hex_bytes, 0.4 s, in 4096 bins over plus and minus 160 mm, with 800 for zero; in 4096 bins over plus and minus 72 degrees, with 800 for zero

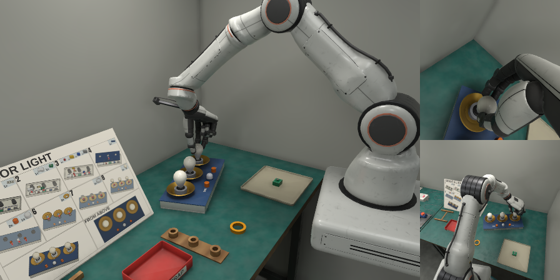R -58 487 1139, 0 100 -1, 43 1 90, 34, tips 22 38 176, 34 92 178, 9 94 177, -14 59 81, -31 59 74. Base. Camera 594, 0 37 93, 100 1 0

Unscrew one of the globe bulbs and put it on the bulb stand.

8007DE7FE80C7F6374DBC8008008008008008008008008008018157FA7FD8087F4800800800
